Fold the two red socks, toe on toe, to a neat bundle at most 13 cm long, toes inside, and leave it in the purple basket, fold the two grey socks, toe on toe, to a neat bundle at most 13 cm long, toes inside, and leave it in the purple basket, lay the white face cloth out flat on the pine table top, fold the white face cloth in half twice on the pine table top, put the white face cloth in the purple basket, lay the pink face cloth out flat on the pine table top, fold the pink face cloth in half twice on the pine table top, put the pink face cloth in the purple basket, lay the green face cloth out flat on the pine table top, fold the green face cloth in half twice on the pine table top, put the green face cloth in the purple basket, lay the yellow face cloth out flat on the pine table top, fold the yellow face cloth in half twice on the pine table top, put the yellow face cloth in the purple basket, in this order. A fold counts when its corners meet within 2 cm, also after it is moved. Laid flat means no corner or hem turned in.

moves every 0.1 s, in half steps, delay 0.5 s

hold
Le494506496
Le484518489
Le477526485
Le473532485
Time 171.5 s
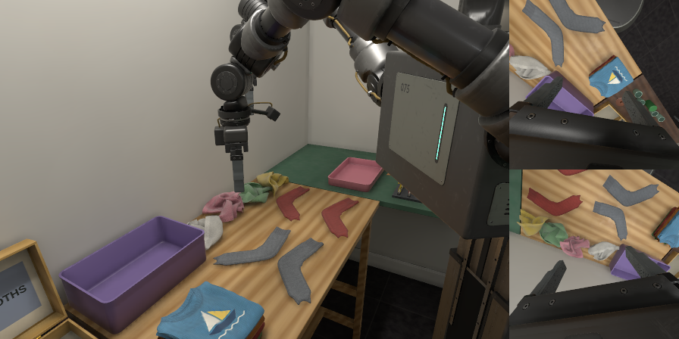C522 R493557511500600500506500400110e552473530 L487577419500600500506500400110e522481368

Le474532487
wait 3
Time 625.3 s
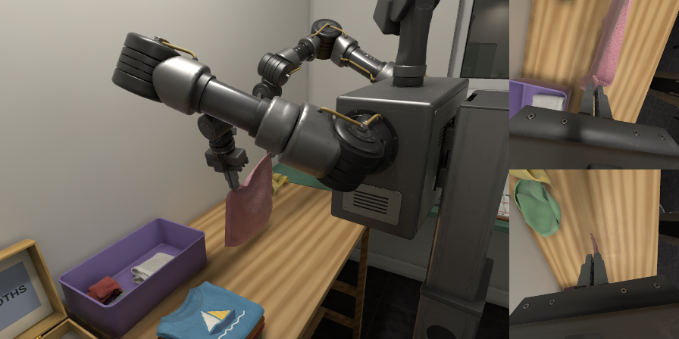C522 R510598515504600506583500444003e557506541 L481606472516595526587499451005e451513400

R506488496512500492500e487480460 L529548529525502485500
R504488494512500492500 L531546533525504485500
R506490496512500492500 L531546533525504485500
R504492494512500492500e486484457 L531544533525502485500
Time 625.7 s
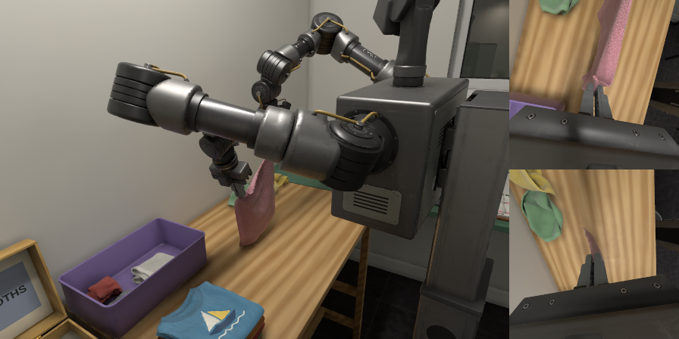C522 R512595516508599511583499444003e556502536 L485615476523590537586499449005e447524398

R504494494510500492500e488482454 L529540531522502487500
R502496490510500492500 L529536531520502489500
R502498490508500494500 L529534531520502489500
R502498490508502494500 L531534533520502489500
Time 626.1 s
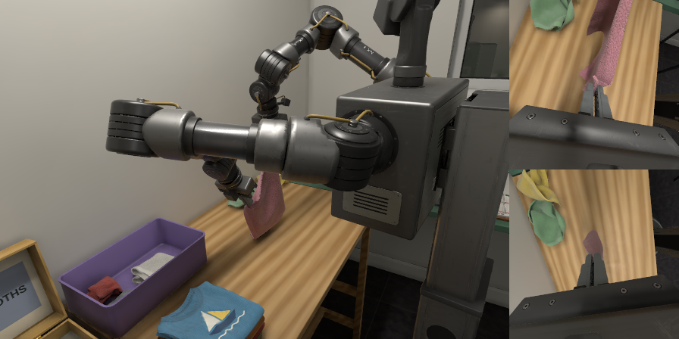C522 R513592515513597520583500444003e553498529 L491624482533580551585499447005e443539396

R500498492508500494500 L529532533518502489500e508562508
R500498492508500494500 L527528531518502489500e510558508
R500498492508500494500 L523524525518502489500e510552504
R502498492508500494500 L519518519518502491500e510550498
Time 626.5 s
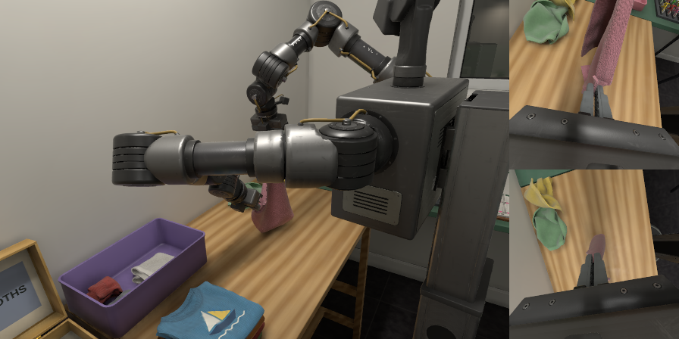C522 R513591513518595527583500445003e550495520 L496632488540568561584499446005e442555396

R500498496506500496500 L512510510
L504504504504500498500
hold
R502498500
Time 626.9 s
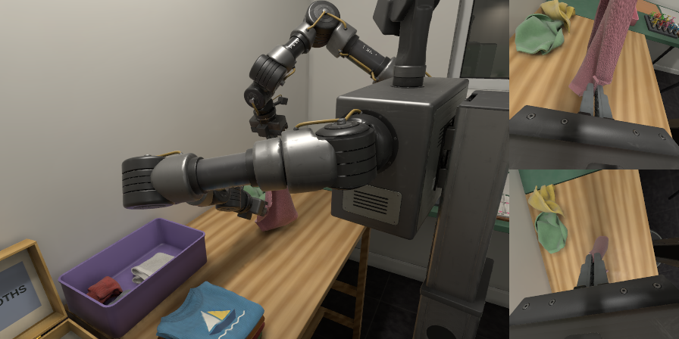C522 R513591512522592532583499444003e547495514 L502638494546557569583499445005e444567397

hold
hold
hold
hold
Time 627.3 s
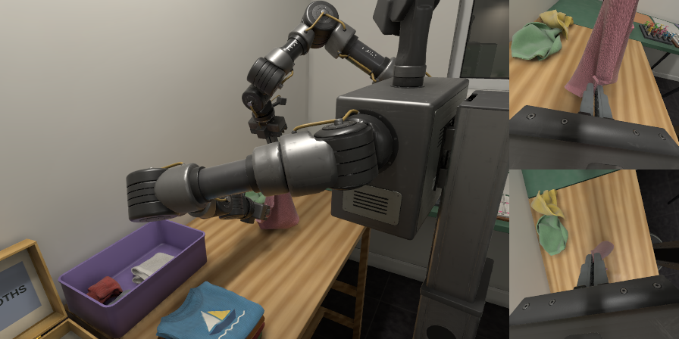C522 R513591511524591535583500444003e545496510 L504640496548550572583500445005e445574397

L500502500500500500510
L500504500500500500515
L500506498
L500506496500500500515
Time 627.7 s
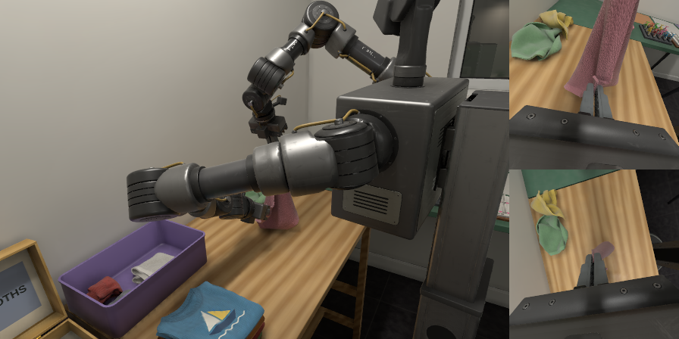C522 R513591511524591535583500444003e546496510 L504640496548550572583500445005e445574397

L498506496
L498506496
L496504494
L494504490500500500504
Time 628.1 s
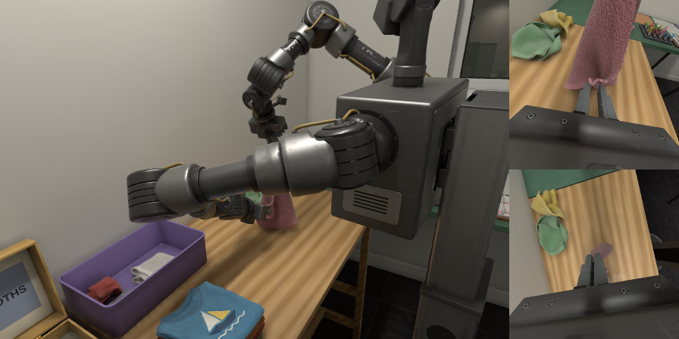C522 R513591511524591535583500444003e546496510 L504641496548550572583500445020e445574397

L490506488
L491506486
L491504486
L492504488
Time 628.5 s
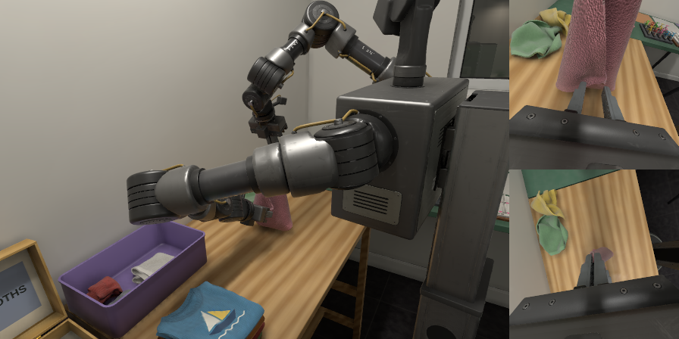C522 R513591511524591535583500444003e546496510 L503642495548550572583500445030e445575396

hold
L500500498500500500503
hold
L500500500
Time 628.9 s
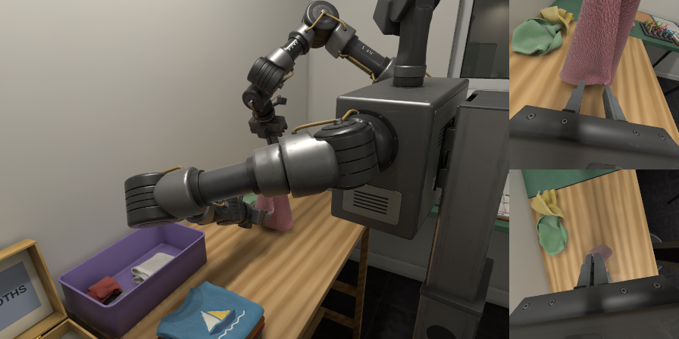C522 R513591511524591535583500444003e546496510 L501643493548550572583500445034e445575394

hold
L500500500
hold
hold
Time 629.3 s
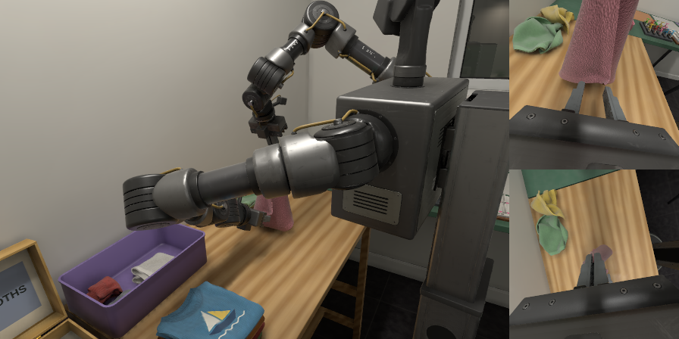C522 R513591511524591535583500444003e546496510 L501643492548550572583500445037e445575392

hold
hold
hold
hold
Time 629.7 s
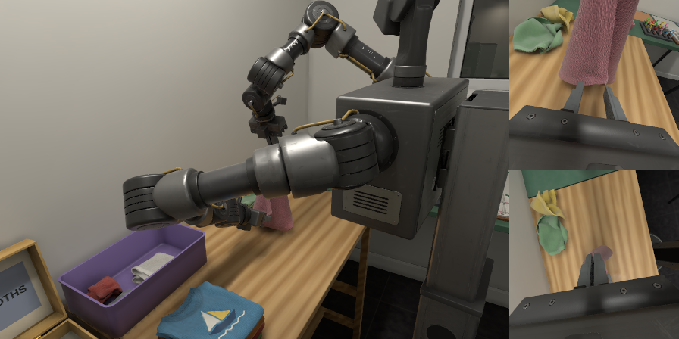C522 R513591511524591535583500444003e546496510 L501643492548550572583500445037e445575392

hold
hold
hold
hold
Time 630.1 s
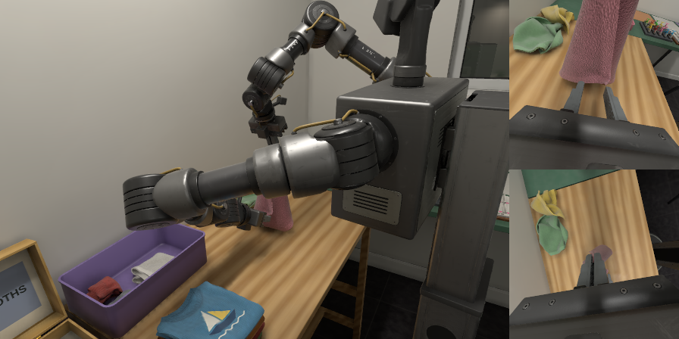C522 R513591511524591535583500444003e546496510 L501643492548550572583500445037e445575392

hold
hold
hold
hold
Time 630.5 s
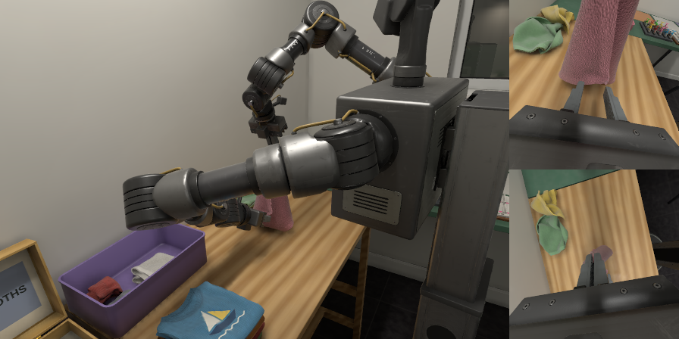C522 R513591511524591535583500444003e546496510 L501643492548550572583500445037e445575392

hold
hold
hold
L504498500504486498500
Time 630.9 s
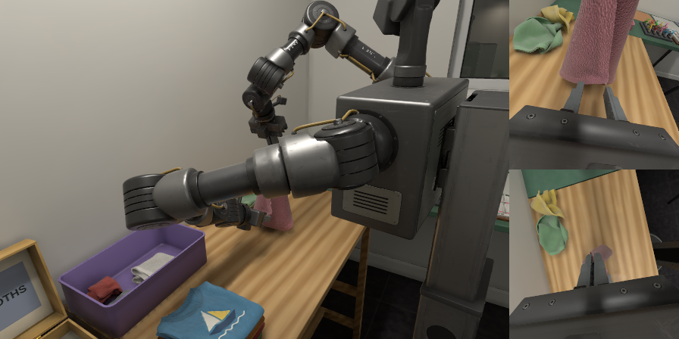C522 R513591511524591535583500444003e546496510 L501643492548550572583500445037e445575392

L506496498508472498497
L510496492510462496500
L512494490510462496500
L514494489510462496500
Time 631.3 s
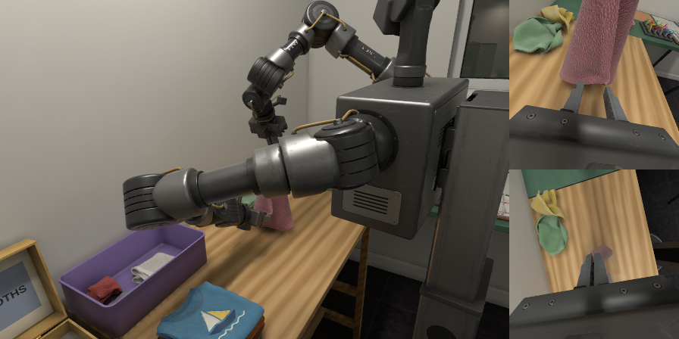C522 R513591511524591535583500444003e546496510 L501643492548550572583500445037e445575392

L512494490510462496500
L510496490510460496500e535574477
L508498492510464496500
L506500502506476498497
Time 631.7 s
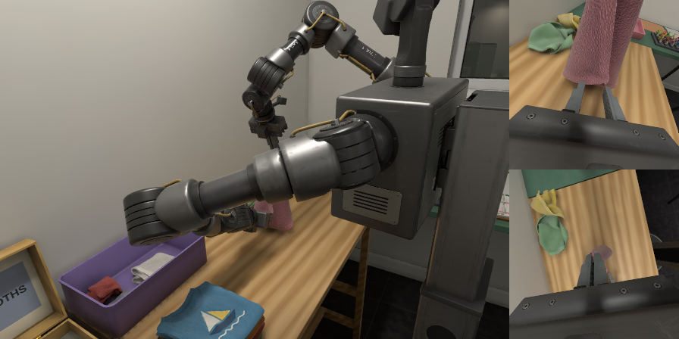C522 R513591511524591535583499444003e546496510 L502643491535546582592501461034e446581388

L504502512
L503506522
L505508526500500500496
L505506526
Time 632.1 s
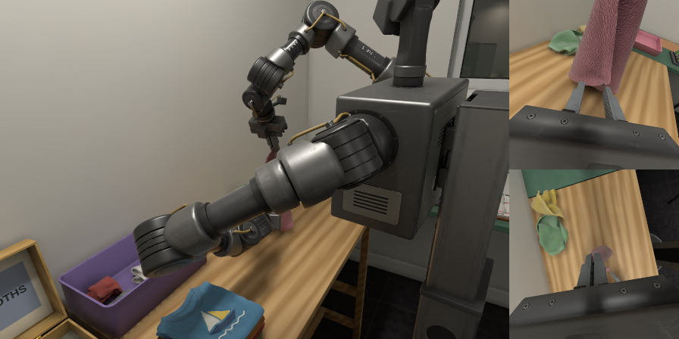C522 R513591511524591535583499444003e546496510 L504642489513540591599500486034e451594382

L505504520
L502502512
hold
hold
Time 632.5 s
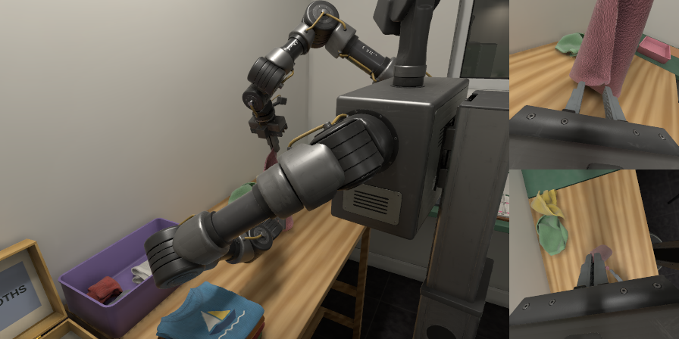C522 R513591511524591535583500444003e546496510 L505642492506538592600500493034e455601383

L502500500
hold
hold
hold
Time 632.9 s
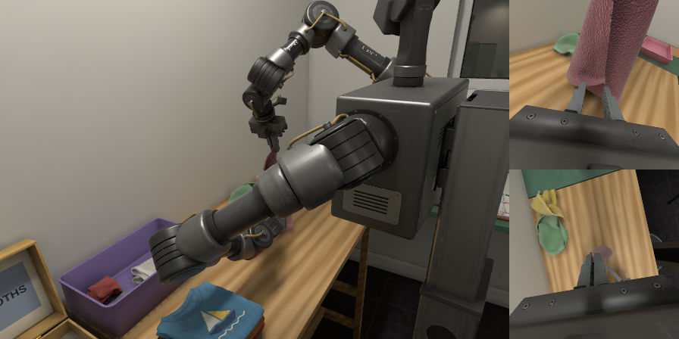C522 R513591511524591535583500444003e546496510 L506643495506538592600500493030e456602387

hold
hold
hold
hold
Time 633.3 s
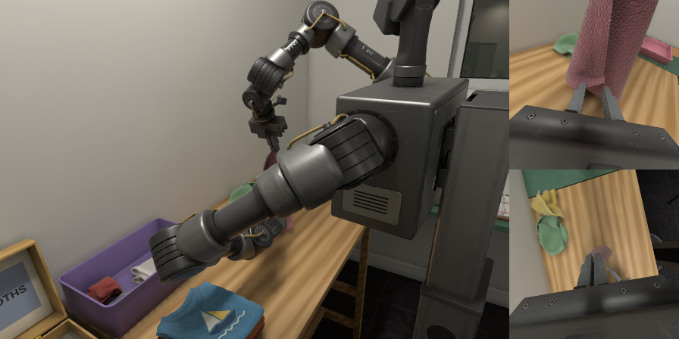C522 R513591511524591535583500444003e546496510 L506643495506538592600500493030e456602387

hold
hold
hold
hold
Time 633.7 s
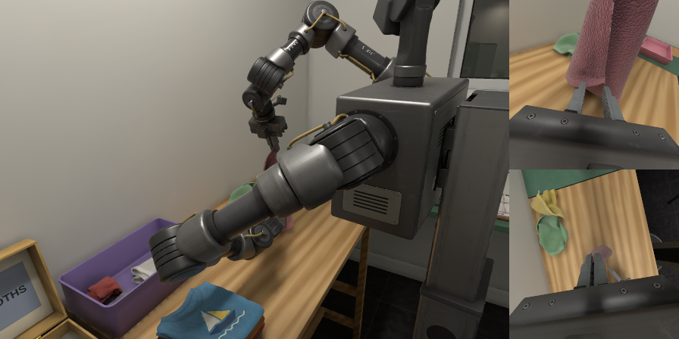C522 R513591511524591535583500444003e546496510 L506643495506538592600500493030e456602387

hold
L506496500500500500496
L514492501
L520488503
L520490505500500500496
L516494509
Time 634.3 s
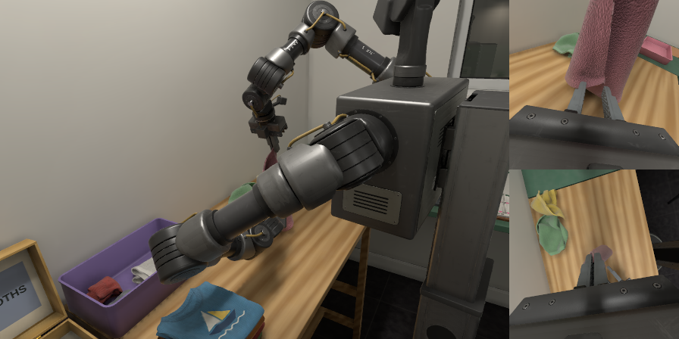C522 R513591511524591535583500444003e546496510 L506643495506538592600500493030e456602387

L510498510500500500496
L508498512
L506500510
L504500506
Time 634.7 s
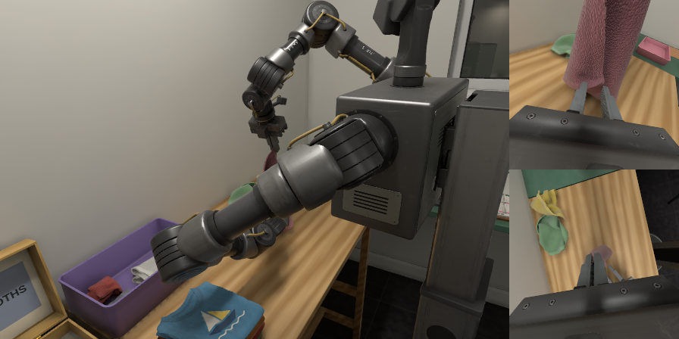C522 R513591511524591535583499444003e546496510 L509642495506538592600500493022e457603388

hold
hold
L500500500
hold
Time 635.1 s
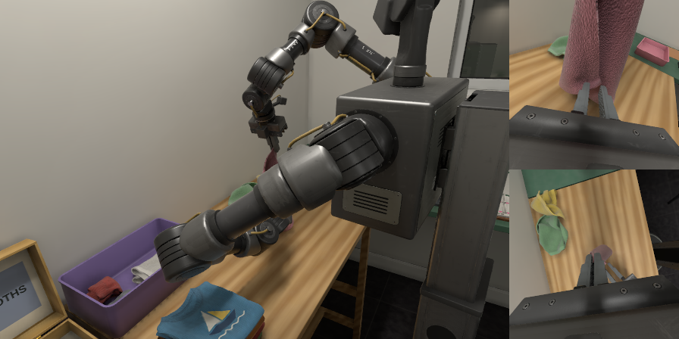C522 R513591511524591535583500444003e546496510 L511641497507538592600500493018e458604390

hold
hold
hold
hold
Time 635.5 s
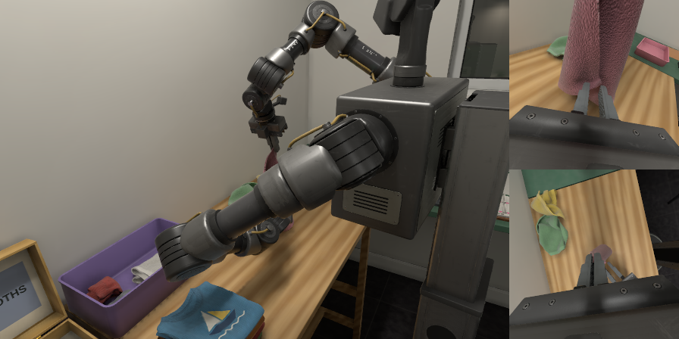C522 R513591511524591535583500444003e546496510 L511641498506538592600500493018e458604391

hold
hold
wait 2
R502494500500506500500 L494496490500504500504
R506486498500514500500e506490494 L489494478500510500508
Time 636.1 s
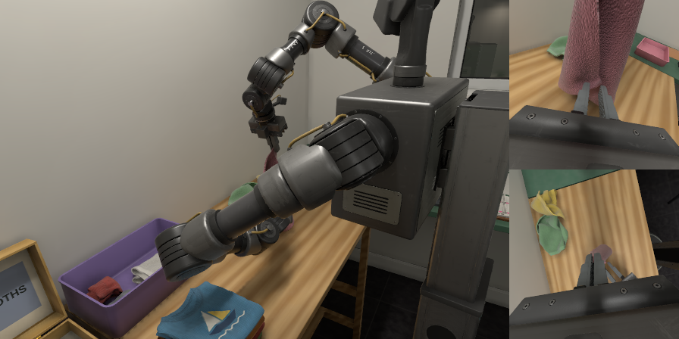C522 R513591511524591535583500444003e546496510 L511641498506538592600500493018e458604391

R508480496500518500500e510484490 L483490465500514500500
R508476496500518500500e510482488 L481490459500514500510
R508476496500516500500 L481488461500514500500
R510478496500518500500 L483490465500514500500
R512482494500524500500e508488494 L485492475500514500500e481458475
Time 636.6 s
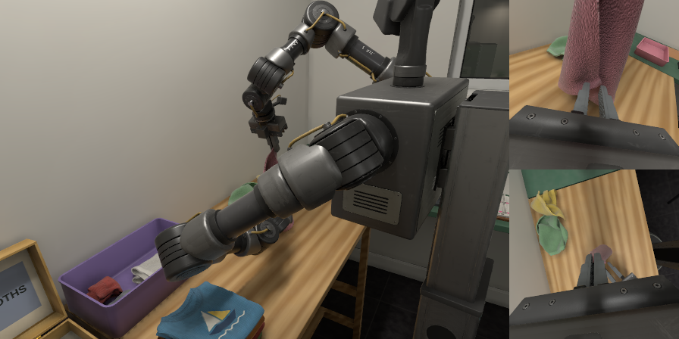C522 R513591511524591535582499443003e546496510 L511641497507538592600500492018e457604391

R512486494500532500500e506488490 L485494483500514500500
R512488492500536500500e504492496 L484494491500512500500
R512490492500536500500 L484496493500512500500
R512492492500536500500 L484496495500512500500
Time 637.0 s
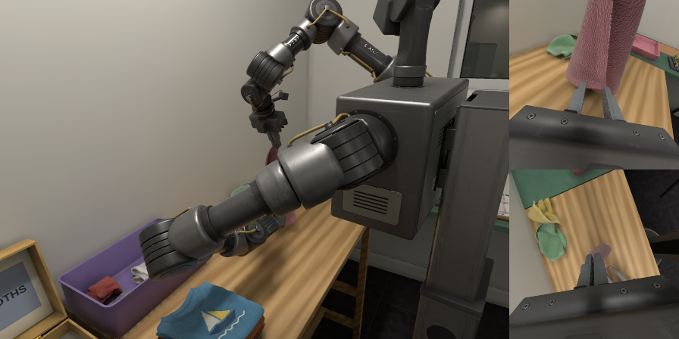C522 R515586510528591531575500434003e548493508 L507639490515538591599500483030e452596383

R514494493500534500500e504502512 L484496497500514500503
R512494492500534498500e506500512 L486496499500514500500
R512496492500534500500e503502516 L486496499500512500500
R508502492500528500500e503504518 L488496500500510500500
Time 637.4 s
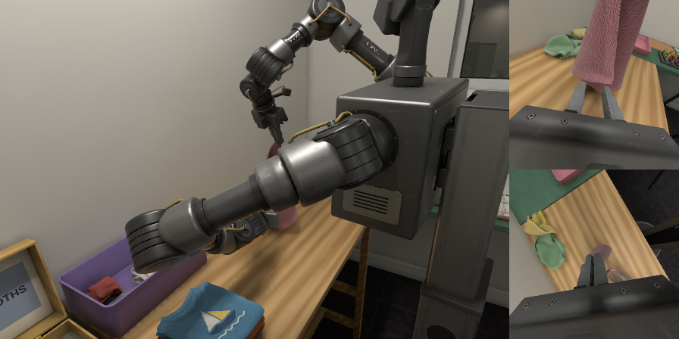C522 R517583509534591525561500421003e549491507 L504638486524538590597500474030e449588379

R508508494500522500500e501506514 L490498502500510500500
R506514494500516500500e500506512 L492498506500510500500
R506516494500516500500e499508514 L492500506500510500500
R504518496500516500500e497510516 L494500506500508500500
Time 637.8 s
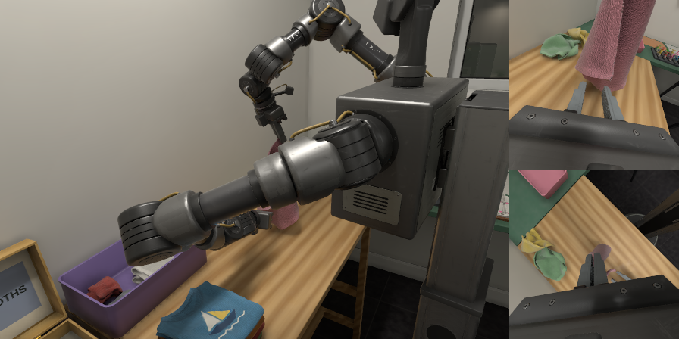C522 R520582507539591517541500409003e550491510 L501637486532538587594500466031e447583378

R504518496500516500500 L494500506500508500500
R504518496500514500500 L494498506500508500500
R504514496500514500500 L496500504500510500500
hold
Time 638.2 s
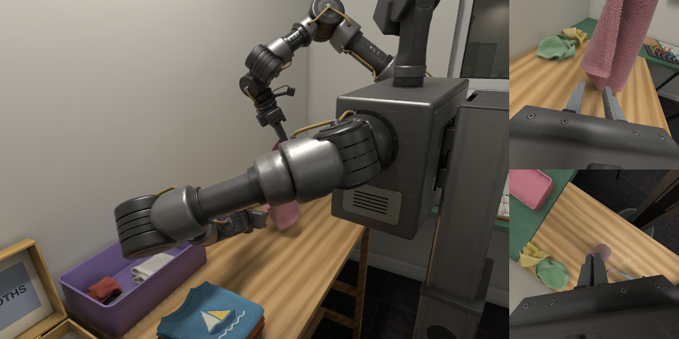C522 R521583506541591510525500403003e550492513 L498636486538537585591500459033e446580378

R502502498
hold
hold
hold
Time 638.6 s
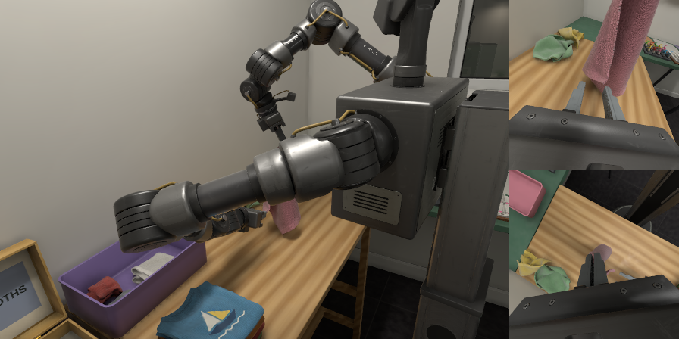C522 R522587505542590506515500401003e549494517 L497636487543537582589500454033e445578380

hold
hold
hold
hold
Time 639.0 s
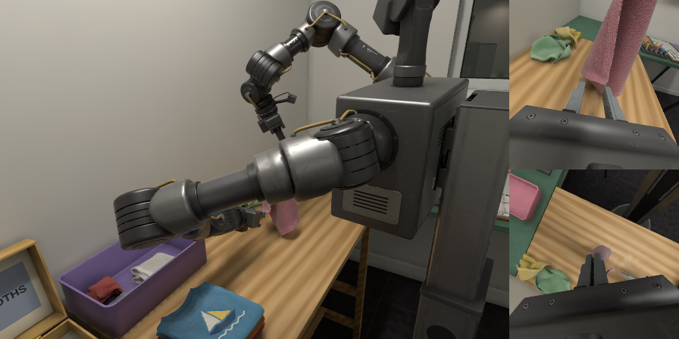C522 R522588505542590505511500401003e549495518 L497637487545537581588500452033e445578380

hold
hold
hold
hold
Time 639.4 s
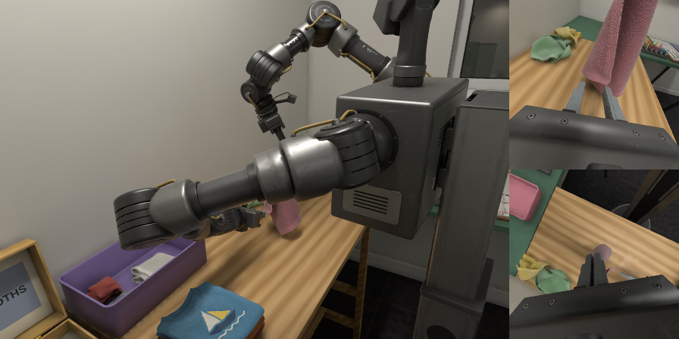C522 R522588505542590505511500401003e549495518 L497637487545537581588500452033e445578380

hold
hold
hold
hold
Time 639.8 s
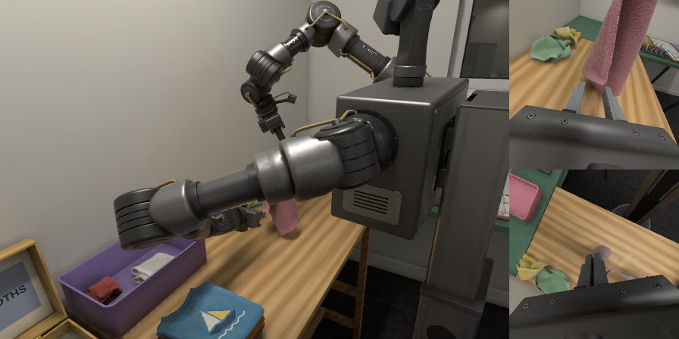C522 R522588505542590505511500401003e549495518 L497637487545537581588500452033e445578380

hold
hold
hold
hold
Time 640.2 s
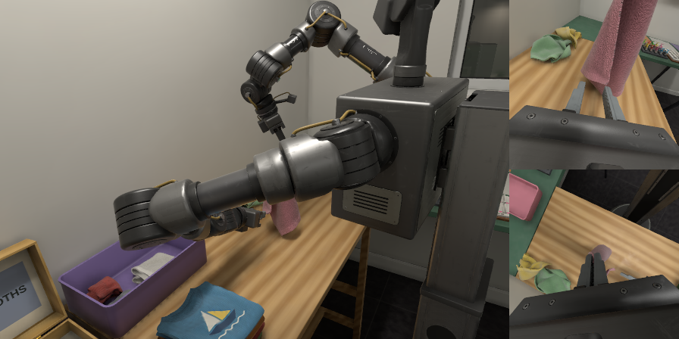C522 R522588505542590505511500401003e549495518 L497637487545537581588500452033e445578380

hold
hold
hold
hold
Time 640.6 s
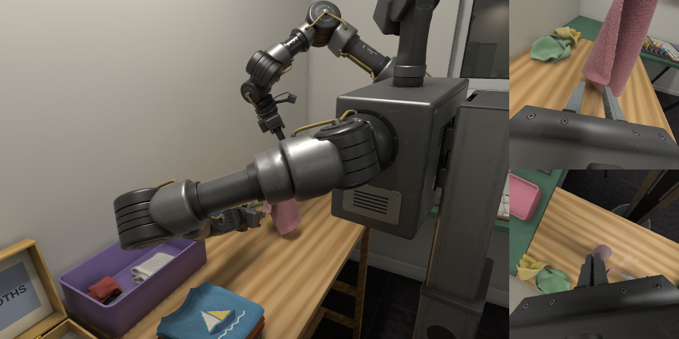C522 R522588505542590505511500401003e549495518 L497637487545537581588500452033e445578380

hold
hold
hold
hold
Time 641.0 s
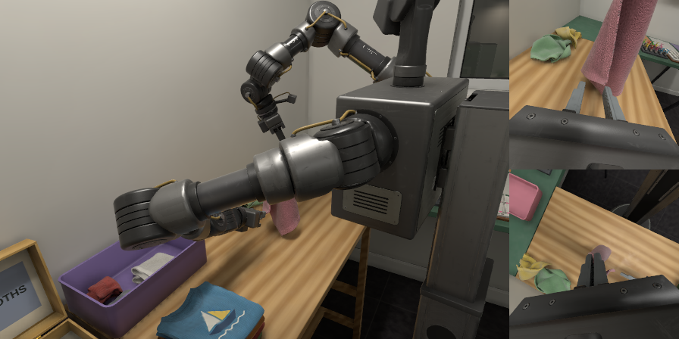C522 R522588505542590505511500401003e549495518 L497637487545537581588500452033e445578380

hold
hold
L508500498494490502497
L516500499490480504500
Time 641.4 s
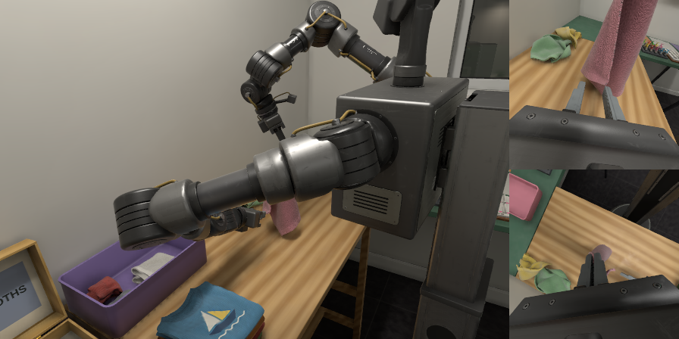C522 R522588505542590505511500401003e549495518 L497637487545537581588500452033e445578380

L526500495488474506500
L530500495488474506500
L530500497486476505500
L526500501488476506497
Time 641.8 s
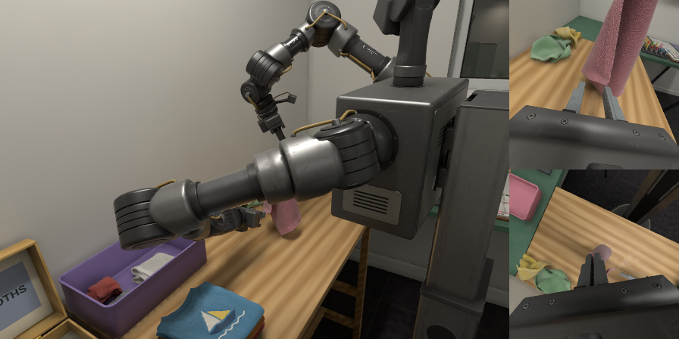C522 R522588505542590505511500401003e549495518 L497637487544538581588500452033e445578380

L518504511492484504500
L511508518
L507512524
L507516524e505508530
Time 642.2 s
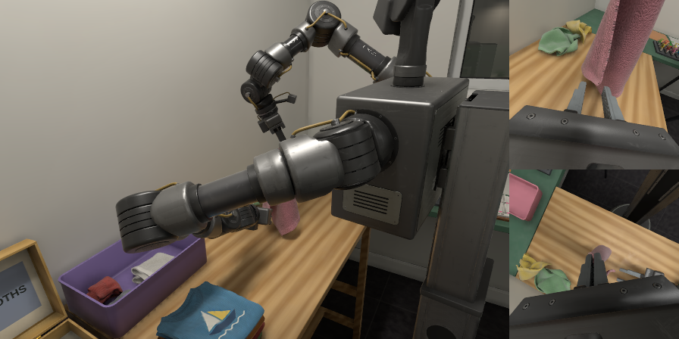C522 R522588505542590505511500401003e549495518 L502637487529546584595500467030e446580381

L505516522
L503512520
hold
L502502504
